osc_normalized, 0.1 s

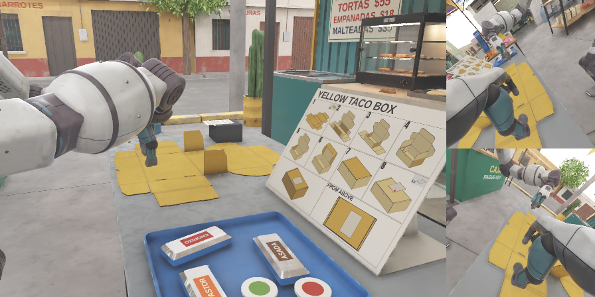R 579 -164 91, 2 12 -99, 1 99 12, 34, tips 23 20 139, 23 96 140, 9 54 92. L 585 207 92, 1 -11 -99, 0 99 -11, 34, tips 23 -21 139, 23 -95 140, 9 -55 93. Base. Camera 465 -1042 374, 33 90 -28, 94 -35 0

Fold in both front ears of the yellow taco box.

[-0.017, 0.001, -0.004, 0.000, 0.000, 0.000, 0.43, 0.000, 0.000, 0.000, 0.000, 0.000, 0.000, 0.000, 0.000, 0.000, -0.016, 0.002, -0.001, 0.000, 0.000, 0.000, 0.44, 0.000, 0.000, 0.000, 0.000, 0.000, 0.000, 0.000, 0.000, 0.000, 0.000, 0.000, 0.000]
